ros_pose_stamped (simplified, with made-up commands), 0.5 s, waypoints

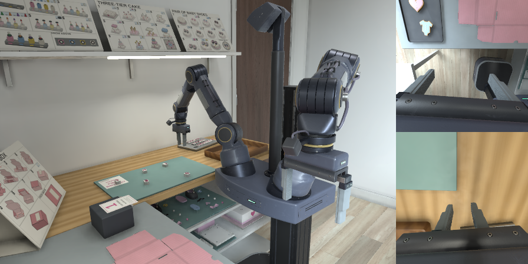R 67 -631 881, 0 0 -100, 20 -98 0, 36. L 421 463 1052, 0 0 -100, 0 -100 0, 110. Base. Camera 902 755 1339, -55 -80 -23, -82 58 -4
right_pose: {position: {x: 0.0668, y: -0.6309, z: 0.8811}, orientation: {x: 0.995, y: 0.101, z: -0.001, w: 0.001}}
right_gripper: {position: 0.0359}
left_pose: {position: {x: 0.4209, y: 0.4628, z: 1.0518}, orientation: {x: 1.000, y: 0.000, z: 0.000, w: 0.000}}
left_gripper: {position: 0.1100}
base: {forward: 0.0000, left: 0.0000, turn_left: 0.000}

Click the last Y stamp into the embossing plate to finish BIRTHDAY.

right_pose: {position: {x: 0.2521, y: -0.5668, z: 0.8814}, orientation: {x: 0.997, y: 0.079, z: 0.000, w: -0.004}}
left_pose: {position: {x: 0.4212, y: 0.4630, z: 1.0516}, orientation: {x: 1.000, y: 0.000, z: -0.001, w: 0.001}}
base: {forward: -0.0001, left: 0.0000, turn_left: 0.000}
